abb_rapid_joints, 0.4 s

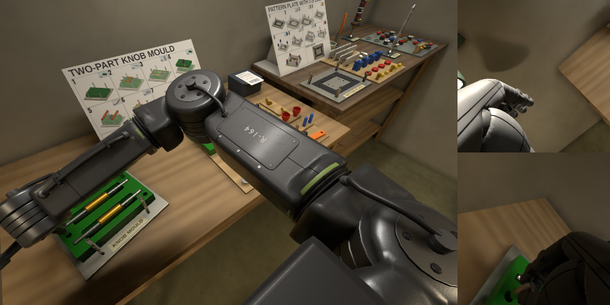R joints 94 4 -107 94 49 -68 89, 515 113 79, 7 -2 -100, 96 26 7, 4, tips 13 30 104, 19 47 106, 5 45 105, -9 36 47, -18 35 43. L joints -6 118 26 110 103 -64 33, 476 344 345, 0 0 -100, -100 0 0, 81, tips 13 10 103, 18 -89 104, 3 -90 105, -11 -90 102, -24 -88 86. Torso joints 665. Base. Head -38 46. Camera 117 -48 537, 55 -43 -72, -62 -78 0
T_ROB_R: MoveAbsJ [93.5,3.5,-107.3,93.8,49.2,-68.2,88.6], vmax, fine, tool0;
T_ROB_R: g_MoveTo 4.0;
T_ROB_R: Set_thumb [12.7,29.6,104.1];
T_ROB_R: Set_index [19.5,46.9,105.5];
T_ROB_R: Set_middle [5.1,45.5,105.4];
T_ROB_R: Set_ring [-8.8,35.9,47.3];
T_ROB_R: Set_little [-18.3,35.3,42.8];
T_ROB_L: MoveAbsJ [-6.5,118.2,25.7,109.7,103.3,-64.0,33.1], vmax, fine, tool0;
T_ROB_L: g_MoveTo 80.6;
T_ROB_L: Set_thumb [12.6,10.3,103.3];
T_ROB_L: Set_index [17.7,-89.0,104.3];
T_ROB_L: Set_middle [3.4,-89.5,105.2];
T_ROB_L: Set_ring [-10.6,-90.1,102.1];
T_ROB_L: Set_little [-23.7,-87.9,85.7];
Set_torso [665.4];
Set_base [0.0,0.0,0.0];
Set_head [-38.3,45.7];

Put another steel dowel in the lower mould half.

T_ROB_R: MoveAbsJ [91.7,3.0,-108.4,93.1,46.8,-67.7,89.6], vmax, fine, tool0;
T_ROB_R: g_MoveTo 0.0;
T_ROB_R: Set_thumb [11.7,41.6,101.1];
T_ROB_R: Set_index [18.4,39.9,102.5];
T_ROB_R: Set_middle [4.9,39.4,102.9];
T_ROB_R: Set_ring [-9.0,36.2,47.2];
T_ROB_R: Set_little [-18.0,35.3,42.8];
T_ROB_L: MoveAbsJ [-6.5,118.2,25.7,109.7,103.3,-63.9,33.1], vmax, fine, tool0;
